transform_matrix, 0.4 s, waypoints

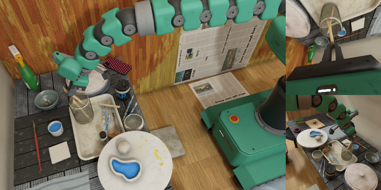R 897 -189 583, 47 -10 -87, 12 99 -5, 12. Camera 819 414 1234, -19 -60 -78, -95 31 -1
matrix: -0.872 0.123 0.473 0.897 0.085 0.991 -0.102 -0.189 -0.482 -0.049 -0.875 0.583; gripper: 0.012

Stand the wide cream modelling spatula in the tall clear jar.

matrix: -0.871 0.124 0.475 0.887 0.084 0.991 -0.103 -0.190 -0.484 -0.050 -0.874 0.534; gripper: 0.010
